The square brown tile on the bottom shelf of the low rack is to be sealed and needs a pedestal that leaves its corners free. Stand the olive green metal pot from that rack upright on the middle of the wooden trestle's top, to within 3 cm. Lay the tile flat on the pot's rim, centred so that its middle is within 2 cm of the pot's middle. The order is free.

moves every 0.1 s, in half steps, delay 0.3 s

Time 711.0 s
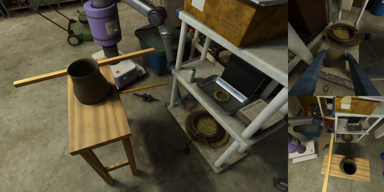C549 R594812491539576448420500440122e518631565

R471438542500508502500
R473444542500508502500
R475446541500506502500
R477448541500506502500
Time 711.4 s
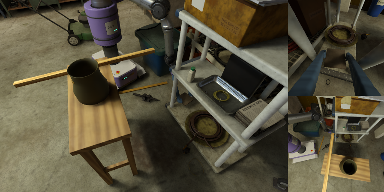C549 R589802498538576447418501442122e524617566

R475448539500506502500
R476448537500506502500
R474448537500506502500
R472446538500508502500
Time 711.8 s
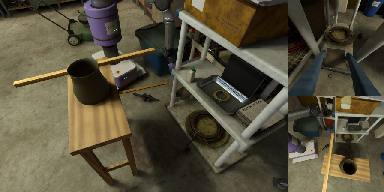C549 R583790507535576446416501446122e529604571

R472442538
R469434539499508502500
R463428540499508502500
R457418542499510502500
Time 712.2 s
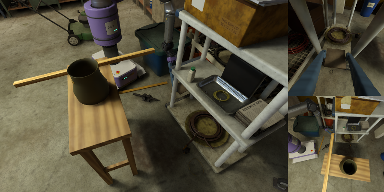C549 R577779516533576445414501450122e533592577

R452412539500510500500
R447402536500510500500
R440394534499510502500
R436390531499512504500
